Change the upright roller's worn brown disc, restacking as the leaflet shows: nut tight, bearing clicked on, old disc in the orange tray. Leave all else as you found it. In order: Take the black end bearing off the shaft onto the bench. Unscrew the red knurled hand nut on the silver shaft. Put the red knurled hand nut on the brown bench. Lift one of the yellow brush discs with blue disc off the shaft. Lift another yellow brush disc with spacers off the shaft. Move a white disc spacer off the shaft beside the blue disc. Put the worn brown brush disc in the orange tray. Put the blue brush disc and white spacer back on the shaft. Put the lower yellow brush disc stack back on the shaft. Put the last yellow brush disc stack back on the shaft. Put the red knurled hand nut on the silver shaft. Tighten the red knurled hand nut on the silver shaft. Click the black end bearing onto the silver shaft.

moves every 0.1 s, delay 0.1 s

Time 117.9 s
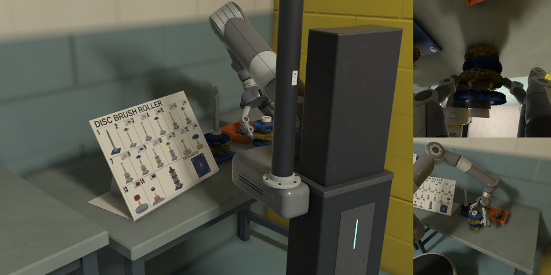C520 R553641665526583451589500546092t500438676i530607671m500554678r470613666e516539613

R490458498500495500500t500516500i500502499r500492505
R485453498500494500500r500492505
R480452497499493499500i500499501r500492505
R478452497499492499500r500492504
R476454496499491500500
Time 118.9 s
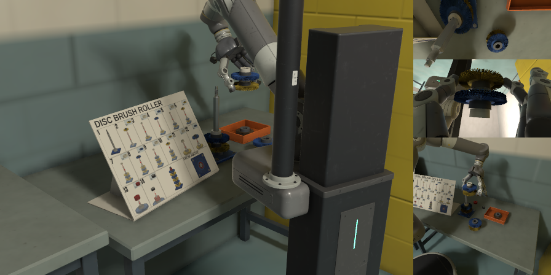C520 R528594660539583461572499570092t500438676i530608670m500554678r470596676e518520592

R453484492499492500500
R455493491499493500500
R465499493499495500500
R478501496
R490501498
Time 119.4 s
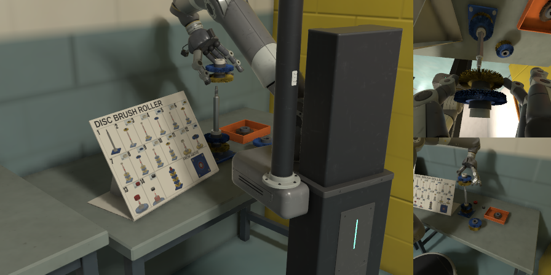C520 R507590657543583465564499577092t500438676i530608670m500554678r470596676e512523589

hold
hold
hold
R501506501499500500500e495504501
R501513501498500500500
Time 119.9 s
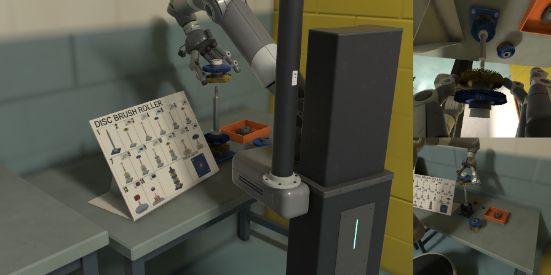C520 R507591657543583464564500577092t500438676i530608670m500554678r470596676e511524590

R500520501
R500523501
R500524500500500500500
R499523500
R500520500500500500500
